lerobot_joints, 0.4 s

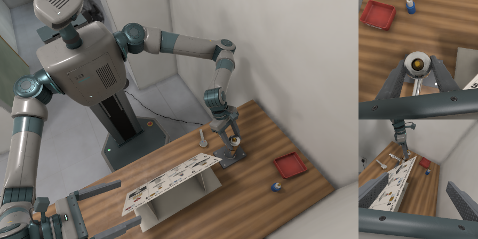R joints 73 33 -30 83 -74 88 -52, 694 -136 445, 12 87 -47, 96 2 28, 128. L joints 65 55 -61 114 -128 88 62, 674 346 160, 50 9 -86, 17 -98 0, 54. Torso joints 725. Base. Camera 905 -41 1078, -45 25 -86, 59 81 -8
{"right_j1.pos": 72.9, "right_j2.pos": 33.0, "right_j3.pos": -29.5, "right_j4.pos": 83.2, "right_j5.pos": -74.2, "right_j6.pos": 87.9, "right_j7.pos": -52.1, "right_grip.pos": 100, "left_j1.pos": 64.5, "left_j2.pos": 54.6, "left_j3.pos": -61.0, "left_j4.pos": 113.8, "left_j5.pos": -127.6, "left_j6.pos": 88.5, "left_j7.pos": 61.5, "left_grip.pos": 42, "t1.pos": 724.8, "forward.pos": 0.0, "left.pos": 0.0, "turn_left.pos": 0.0}

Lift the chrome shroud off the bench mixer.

{"right_j1.pos": 72.9, "right_j2.pos": 33.0, "right_j3.pos": -29.5, "right_j4.pos": 83.2, "right_j5.pos": -74.2, "right_j6.pos": 87.9, "right_j7.pos": -52.1, "right_grip.pos": 100, "left_j1.pos": 70.5, "left_j2.pos": 54.1, "left_j3.pos": -58.6, "left_j4.pos": 113.8, "left_j5.pos": -122.1, "left_j6.pos": 94.3, "left_j7.pos": 60.2, "left_grip.pos": 34, "t1.pos": 725.0, "forward.pos": 0.0, "left.pos": -0.1, "turn_left.pos": 0.0}
